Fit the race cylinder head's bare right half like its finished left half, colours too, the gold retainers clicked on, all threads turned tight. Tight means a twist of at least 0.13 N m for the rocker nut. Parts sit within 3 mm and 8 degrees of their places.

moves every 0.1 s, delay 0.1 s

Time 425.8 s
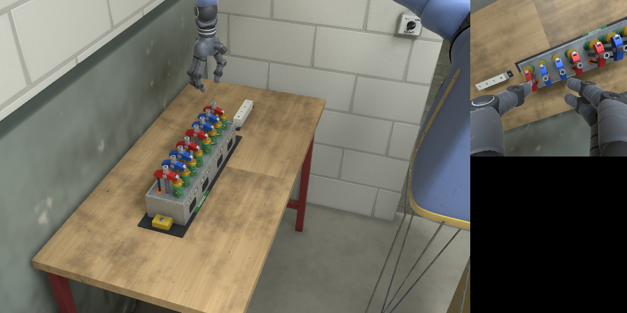C537 R477709645500600500430500429060t500458677i515541678m485540678e581594663

done
